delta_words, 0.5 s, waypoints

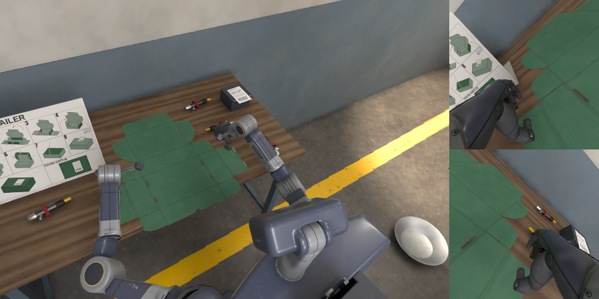R 84 1046 941, 0 100 0, -58 0 82, 29, tips 16 16 107, 16 78 108, 6 43 74, -10 40 66, -22 39 60. L -330 1048 701, 0 100 0, 46 0 -89, 30, tips 16 -16 107, 16 -78 108, 6 -43 74, -10 -40 66, -22 -39 60. Base. Camera 1085, 7 75 65, 100 -9 0

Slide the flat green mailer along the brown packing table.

R left 5 down 40 near 1 tipnear 4 tipright 3 open 1t500500500i500500500m500500500r500500500l501500499 L right 5 down 38 away 2 tipnear 5 tipright 2 open 1t500500500i500500500m500500500r500500500l501500499 B500500500
